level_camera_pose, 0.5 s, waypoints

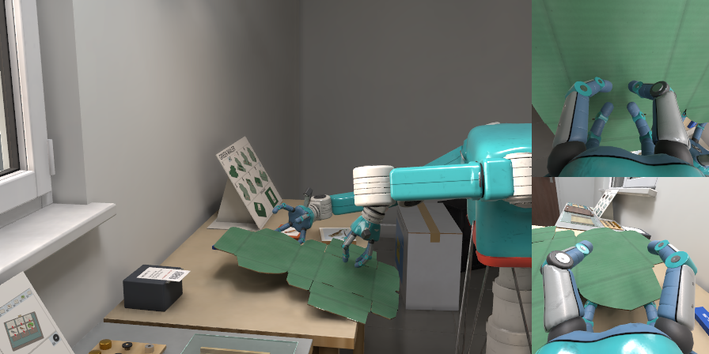R 49 560 1877, -57 7 -82, -68 52 52, 97, tips 0 -55 123, 55 0 123, 0 55 123, -55 0 123. L 233 612 1741, -37 92 7, -79 -28 -55, 34, tips 0 24 123, 24 0 123, 0 -24 123, -23 0 123. Base. Camera 1410, 0 21 98, 100 1 0
R512640719443507418432552552097t500500500i500500500m500500500r500500500 L558653685463592507421472445034t500500500i500500500m500500500r500500500 B500500500

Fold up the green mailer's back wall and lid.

R518638718447496415418528550096m500499500r501500501 L557661687467594507420476445035i501500500m500499501
